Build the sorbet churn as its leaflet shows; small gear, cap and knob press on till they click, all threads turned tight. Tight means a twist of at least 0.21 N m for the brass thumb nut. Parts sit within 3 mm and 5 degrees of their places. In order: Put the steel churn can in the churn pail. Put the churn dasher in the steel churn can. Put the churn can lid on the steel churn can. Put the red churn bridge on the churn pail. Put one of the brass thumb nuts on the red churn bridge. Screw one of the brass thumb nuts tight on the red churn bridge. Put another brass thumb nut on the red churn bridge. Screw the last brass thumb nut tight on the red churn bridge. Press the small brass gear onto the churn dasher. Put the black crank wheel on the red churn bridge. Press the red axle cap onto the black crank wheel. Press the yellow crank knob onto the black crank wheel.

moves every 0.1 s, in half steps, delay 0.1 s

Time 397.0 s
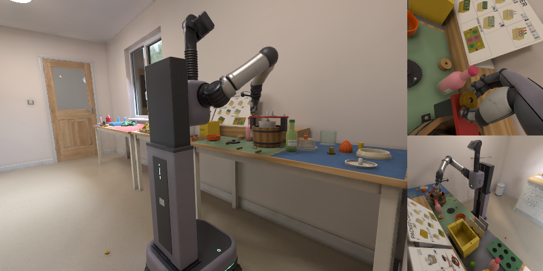C508 R583512574499600499532501595022t510520604i520556605m505555605r492535547e568436485

R500496500501642497500t507518495i499494499
R500496500501654497500
R501498502501662496500e384488626
R499498503501666496500
R497498503499668496500e445542618
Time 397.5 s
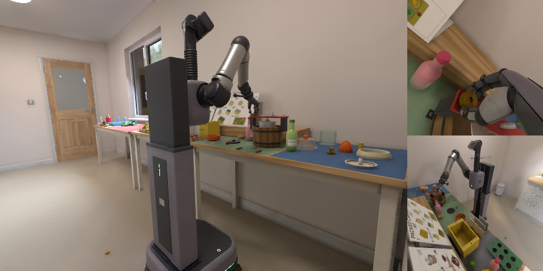C508 R583512573498600500592502538022t511521604i520557606m505555605r492536547e546425504

R497498505499668498500e474564611
R495498506497652499500t506518495i499494498e500572594
R495498506497608499500
R497498505498562501500
Rt507519495
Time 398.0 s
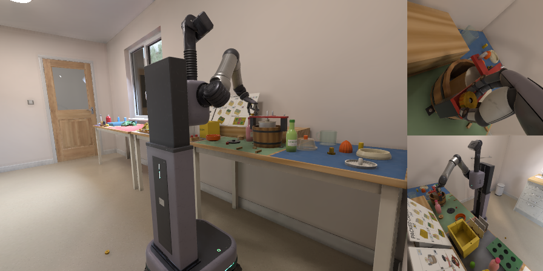C508 R583512573500600500578500438023t511520604i519556605m505555605r492536547e541436524

hold
hold
hold
R501498504t504512497i500495498m500495498
Rt501503500i500499500m500499500
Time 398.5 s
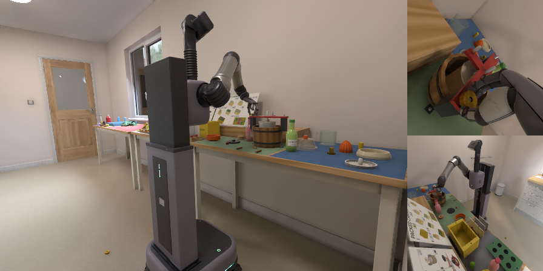C508 R582512573500600500573500432024t512521605i520557605m505556605r492536547e541437524

Rt500499500i500501500m500501500
Rt500498500i500502500m500502500
Rt501497500i500504500m500503500
Rt501495500i500505500m500506500r500500501
Ri500505500m500506500r500499504
Ri500503500r500498505
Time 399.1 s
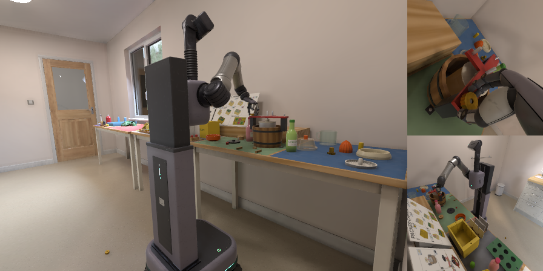C508 R583512574500600500574500432035t512515605i520563605m505562605r492535548e541437525

Rt500499500r500498506
hold
R498500501500486500500r500500503
R500500500500442500500
R500498500500396500500e497446438
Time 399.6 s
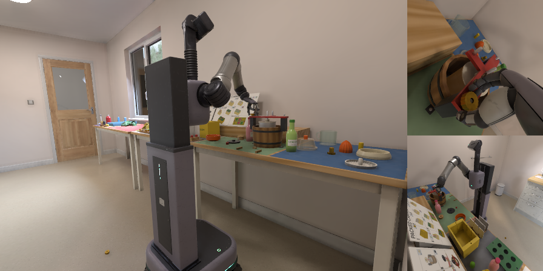C508 R583512574500600500578500438038t512514605i520564605m505564605r492534555e541436524

R499498498500358500500r500500501
R497496499500342500500e525440394
R494498500500334500500
R494498500500334500500e573476379
R492500500502340499500
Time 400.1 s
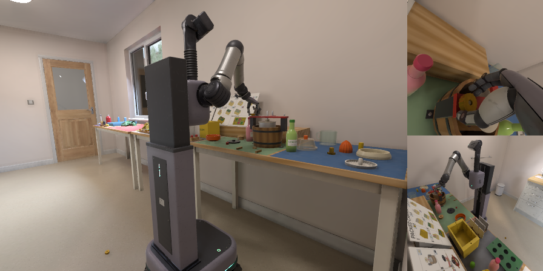C508 R583512574500600499595501531038t512514605i520564605m505564605r492534556e546426506

R494500500503348501500
R494500502503358501500e647580374
R499498503502366499500
R504498501504372499500
R506498498504374499500
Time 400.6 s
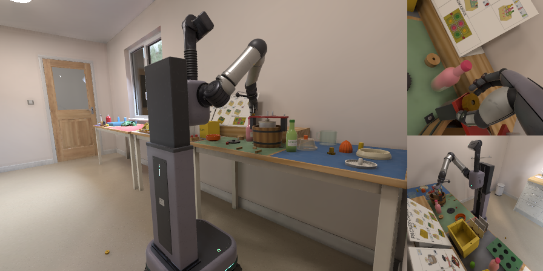C508 R582512574500600499538501592038t512514605i520564605m505564605r492534556e565434487

R505498496503374501500
R503498497502364499500
R501498497503352501500
R500498500503340501500e525594580
R496498501503334503500t500502500i500499500m501499500
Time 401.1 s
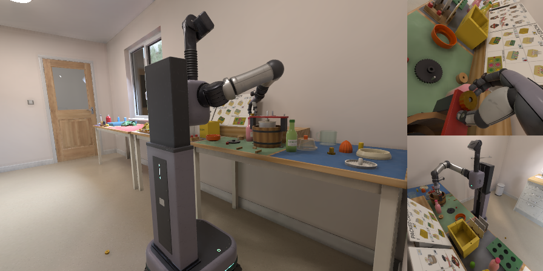C508 R583512574501600498445502584038t512514605i520564605m505564605r492534556e584462484

R496498501503332503500t501504500i500498500m500498500
R494498500501332504500t501514497i500494499m500493498r500500498
R492498500501362504500t500506500i500495500m500495500r499500500
R492496500501408502500t500503500i500496500m500495500r500500501
Rt500496501i500502501m500496501r500500501
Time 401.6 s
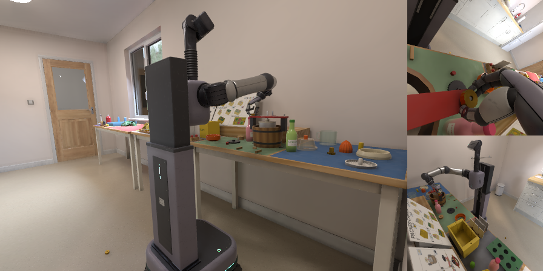C508 R583512574500600500400500507026t513521604i520560605m505559605r491534555e580469505

Ri500502500m500495500
Rt499502500i500499500m500499500
Rt500511498i500493499m500496498r500500499
Rt501515496i499492498m500495497r500500497
Rm500494497
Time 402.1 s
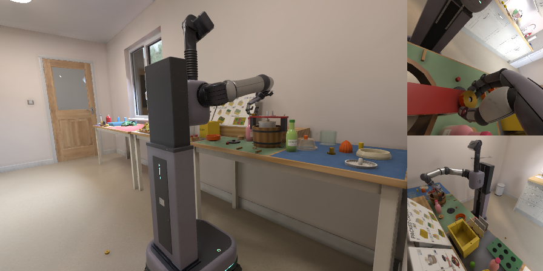C508 R582512574500600500400500494023t513521605i520558605m505556605r492534554e578470511

R498498501500528500500t501515496i499493498m500493497
R498498501500574500500t501517495i499491498m500491497r500500498e532494427
R498498501500616500500t501519494r500500498
R499498498500642500500r500500498
R497498499500654500500t502521493i499490497m500490496r500500498
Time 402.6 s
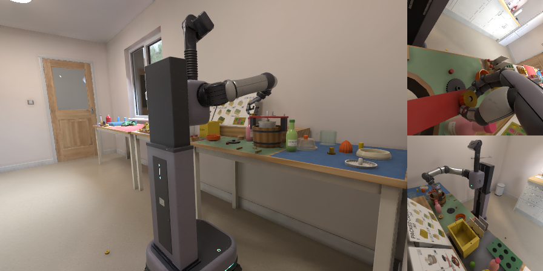C508 R583512574501600500404501530022t513522604i520558605m505556605r492534551e581469503

R498498501503658501500t502523492i498488497m499488495r500500498e510454371
R496498501503656501500t503526490i498487496m499487494r500501498
R496498501505650503500r500501498
R495498504504642501500m500488495
R495498504504634501500r500501499
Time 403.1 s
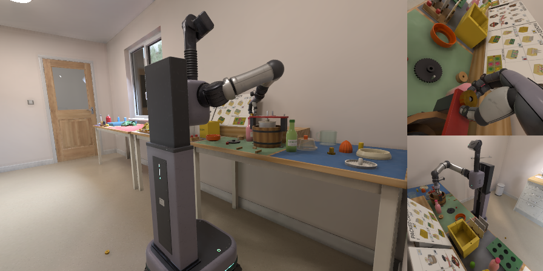C508 R583513574501600498483502599022t513522604i520557605m504555604r492535548e581455480

R495498504504630501500
R496498501503630501500
R498498501503632501500
R500498500502636499500
R502496499501644497500t508527489i499490497r500501499
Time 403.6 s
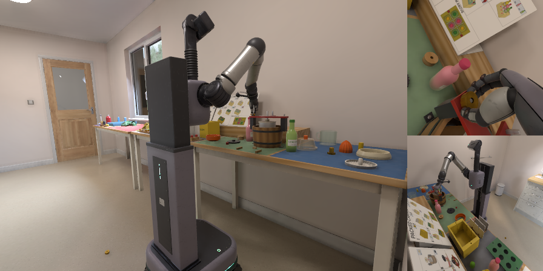C508 R582513574499600499556502583022t509522604i520556604m505555604r491536548e563432489

R500496500501652496500
R501498502501658496500
R499498503499660496500e429532614
R497498503499660498500e468552604
R497498503499638498500e500558582
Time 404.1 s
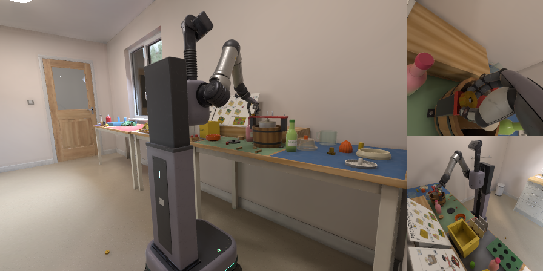C508 R583512573500600500600500499022t511521604i521556604m505554604r491536547e539426511

R494498502498596501500t508528489m500490496
R494498502498552501500t511528490m500489496
Rt514528489m499488495
R496498501
hold
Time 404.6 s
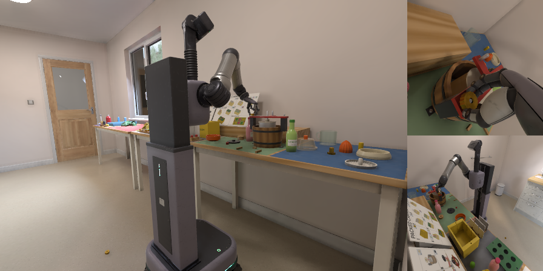C508 R583512573500600500586500450021t507522603i521555604m505556605r491536547e539433521

Rt515528489i497490497
R499498503500512500500
R499498503500534500500e515520516
R499498504500546500500e525528519
R499498504t515527489i498488496
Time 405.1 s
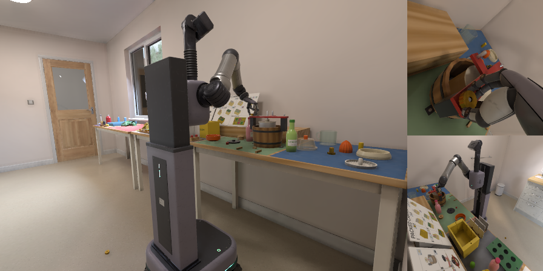C508 R582512573501600500582500443020t508523603i520556605m505554604r491536547e540434522

hold
hold
R499498504499506503500t516527489
hold
hold
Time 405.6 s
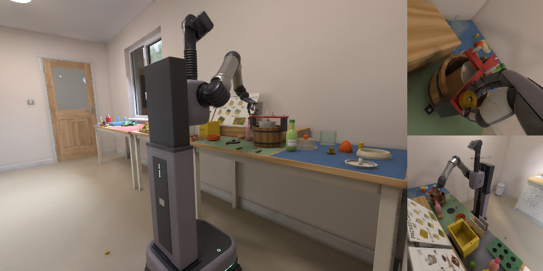C508 R582512573501600500574500433020t508523603i520556605m505554604r491536547e542437524

Rt517528489i497487496
hold
Rt510516496i498493498m500494498
Rt501501500i500499500m500499500
Rt500499500i501501500m500501500
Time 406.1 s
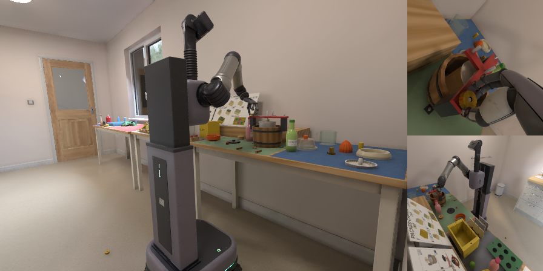C508 R582512573500600500574500433021t508522604i520557605m505554605r491536547e542437524

Rt501498500i500503500m500502500
Rt501497500i500504500m500503500
Rt502494500i500507500m500507500r500499502
Rt504494500i500504500m501508500r500498505
R497500499500500500500t504496500r500498505
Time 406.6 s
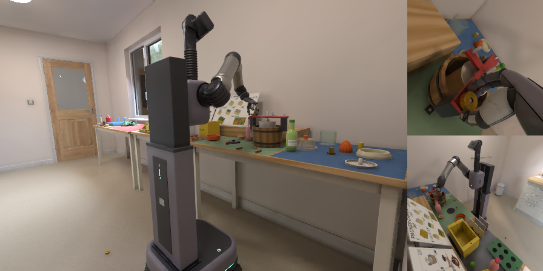C508 R583512573500600500573500432033t508516604i520563605m504561605r492536548e543437524

Rt503499500m501502500r500499505
Rr500499504
R498498501500480500500i500501500
R501494502500440500500r500500502
R499490503500400500500e501450437
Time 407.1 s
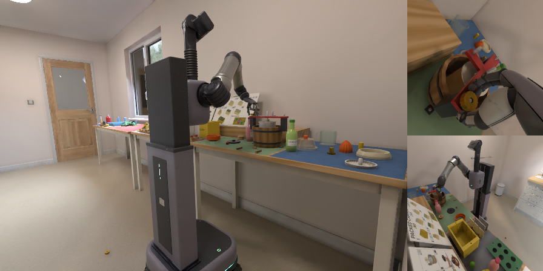C508 R583512574500600500579500438038t512514604i520564605m506564605r492534555e542436523

R499486503500370500500e511442413
R498486501500358500500e527446397
R496488501500354500500e541456391
R494488500500352500500e559472385
R494488500501352502500e580494379
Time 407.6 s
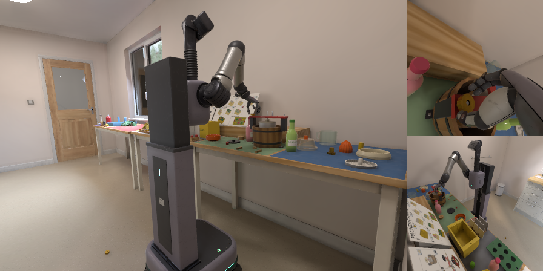C508 R583510574500600499598500522038t512514604i520564605m506564605r492534555e547427505

R494488500503354501500e600522377
R496488499503360501500e619556377
R498488501502366499500e632592386
R500488500502370499500e630622401
R504486499504372499500t501497500i500503500m500503500
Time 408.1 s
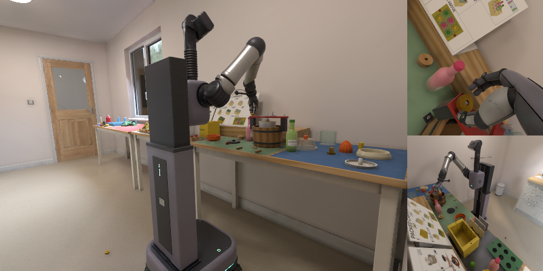C508 R582509574499600499549502587038t512514604i520564605m506564605r492534555e563432487

R501474497504394499500
R497458497504418499500
R482454497502430499500t500497500i500503500m500503500
R470458497500426500500
R463468495500416500500
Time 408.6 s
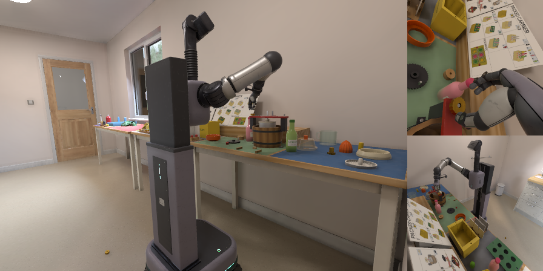C508 R581503574500600500488500599045t513510604i520568605m506568605r492534555e579450477

R461474495500410500500
R459476496500408500500
R457476497500408500500
R460478498501414502500e505524551
R463480497501424502500e503520549
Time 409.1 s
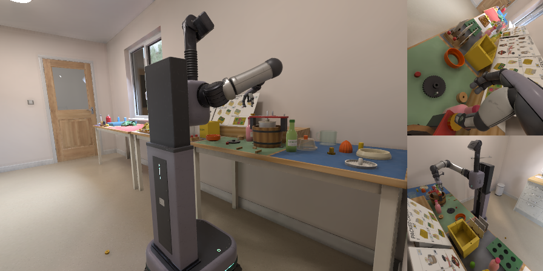C508 R573497573500600500432501573047t513509604i520569605m506569605r492534555e582457485

R474486498501446502500
hold
hold
hold
hold
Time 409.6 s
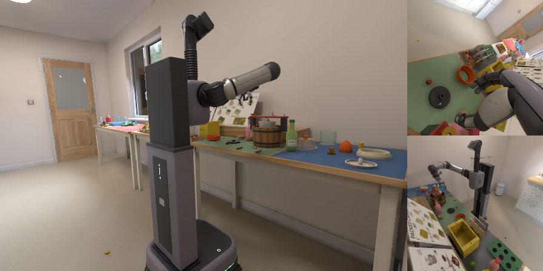C508 R570496572500600500416500555047t513509604i520569605m506569605r492534555e582459489

hold
B500500501
B500501504
B500503510
B500505517
B499506523
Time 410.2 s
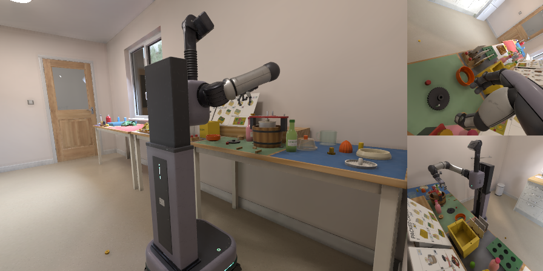C508 R569496574499600500415500553047t513509604i520569605m506569605r492534555e582459491

B499507529
B499509535
B499510541
B499512546
B499513552
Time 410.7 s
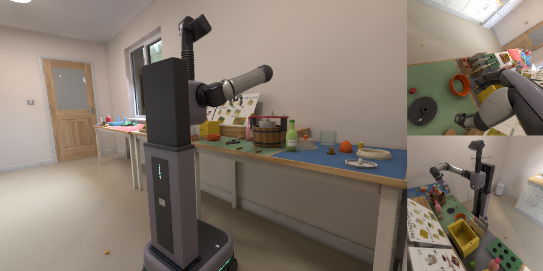C508 R553496589500600500409500541047t513509604i520569605m506569605r492534555e577459509

B498515557
B498516562
B498517566
B498518571
B497519574
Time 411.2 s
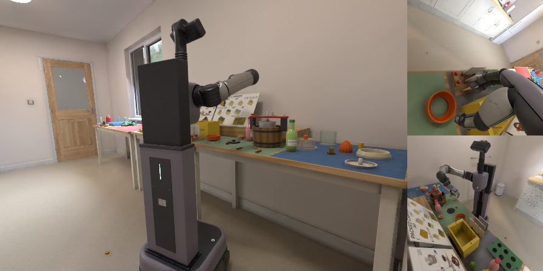C508 R524496609500600500402500520047t513509604i520569605m506569605r492534555e565459536

B497520578
B497520581
B497521584
R497498499 B497522586
B497522588
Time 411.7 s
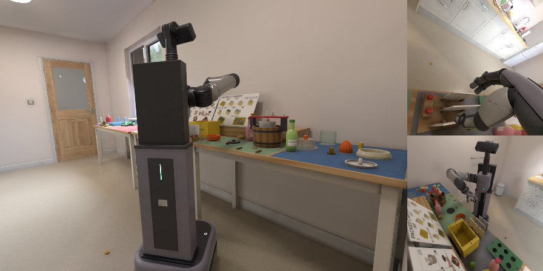C508 R481496624500600500400500491047t513509604i520569605m506569605r492534555e541459566

B496522589
B496523590
B497523591
B497523591
B497523591
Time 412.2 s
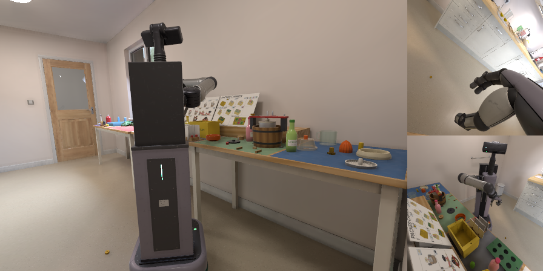C508 R435496625500600500407500463047t513509604i520569605m506569605r492534555e514459586

B496523590
B496522588
B497522586
B497521585
B497521582
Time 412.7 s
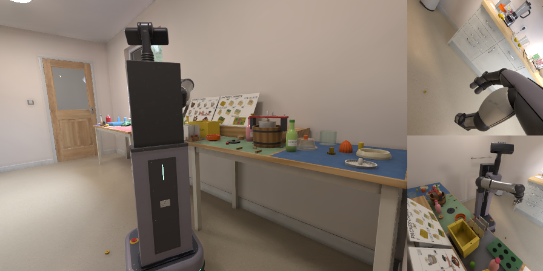C508 R383496610500600500426500433047t513509604i520569605m506569605r492534555e466459600

B497520579
B498519576
B498518572
B498517568
B498516563
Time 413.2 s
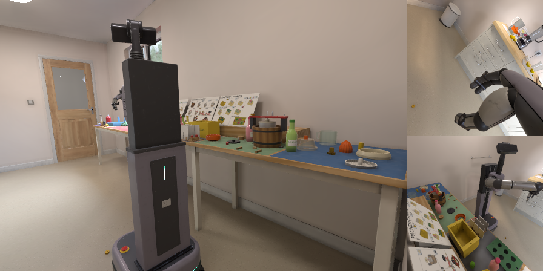C508 R348496587500600500446500416047t513509604i520569605m506569605r492534555e431459599

B498515559
B498514554
B498513549
B499511543
B499509537
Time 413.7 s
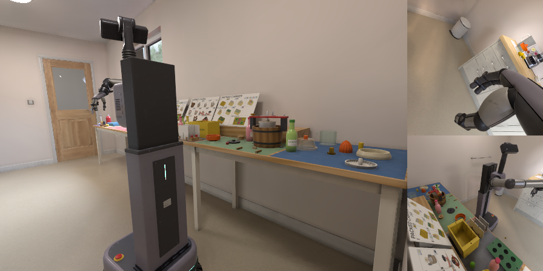C508 R328496566500600500462500407047t513509604i520569605m506569605r492534555e407459593

B499508531
B499507525
B500505519
B500503513
hold
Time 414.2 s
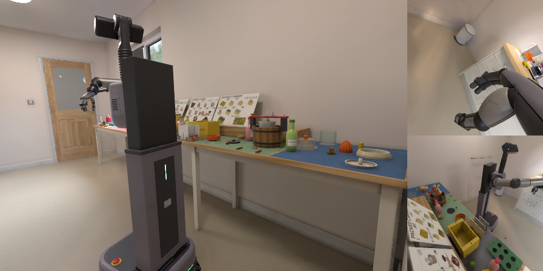C508 R321496555500600500470500404047t513509604i520569605m506569605r492534555e397459589

hold
hold
hold
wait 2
R501502497
R501510497e500510500
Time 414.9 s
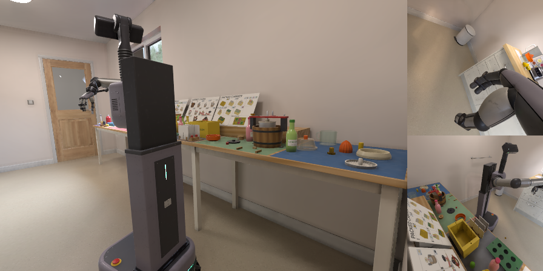C508 R321496555500600500471500404047t513509604i520569605m506569605r492534555e397459589

R499518498e500520500
R499528498e500530500
R499536498e500540500
R501546496e500548500
R501554496e500554500
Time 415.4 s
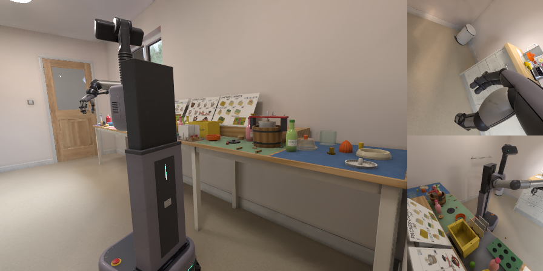C508 R321501555500600500471500404047t513509604i520569605m506569605r492534555e397465589

R501562497e500558500
R499568498e501562502
R499566498e501560502
R499560498e501558502
R501554497e500554500
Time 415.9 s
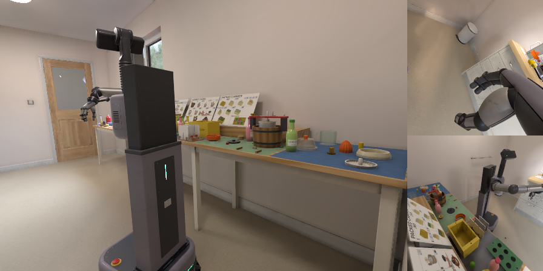C508 R320513555500600500471500404047t513509604i520569605m506569605r492534555e397474589

R501556497e500556500
R501554497e500556500
R499552498e500556500
R499554498e500556500
R499554498e500556500
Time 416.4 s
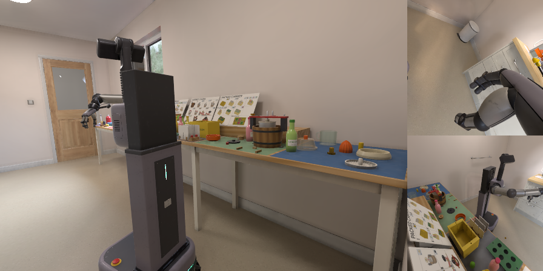C508 R321523555500600500471500404047t513509604i520569605m506569605r492534555e397484589

R501554496e500556500
R501554496e500556500
R501552496e500556500
R499554498e500556500
R499554498e500554500
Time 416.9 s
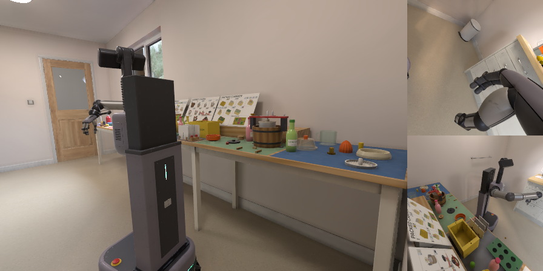C508 R321535555500600500471500404047t513509604i520569605m506569605r492534555e397497589

R499552498e500552500
R501552497e500552500
R501552497e500554500
R501554497e500556500
R499554498e500556500
